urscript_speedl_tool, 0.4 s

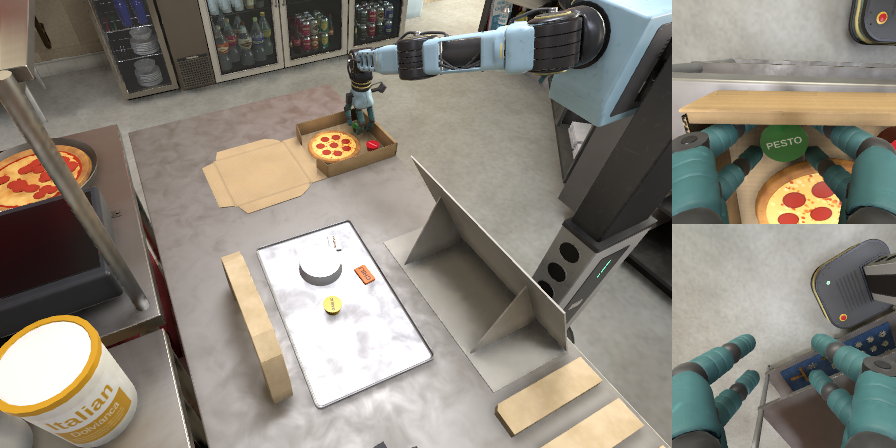R 670 649 1255, 0 100 0, -5 0 -100, 46, tips 19 -31 131, 19 31 131, -19 31 131, -19 -31 131. L 79 786 1173, 0 100 0, 46 0 -89, 40, tips 19 28 131, 19 -28 131, -19 -28 131, -19 28 131. Base. Camera 811, 0 73 68, 100 0 0

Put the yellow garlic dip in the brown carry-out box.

speedl(in_tool([0.000, 0.000, 0.000, 0.00, 0.00, 0.00]), a=5) # right
rq_move(150) # right
set_thumb([0.000, 0.000, 0.000]) # right
set_index([0.000, 0.000, 0.000]) # right
set_middle([0.000, 0.000, 0.000]) # right
set_ring([0.000, 0.000, 0.000]) # right
speedl(in_tool([0.000, 0.000, -0.045, 0.00, 0.00, 0.00]), a=5) # left
rq_move(165) # left
set_thumb([0.000, 0.000, 0.000]) # left
set_index([0.000, 0.003, -0.001]) # left
set_middle([0.000, 0.000, 0.000]) # left
set_ring([0.000, 0.000, 0.000]) # left
set_base([0.000, 0.000, 0.000])
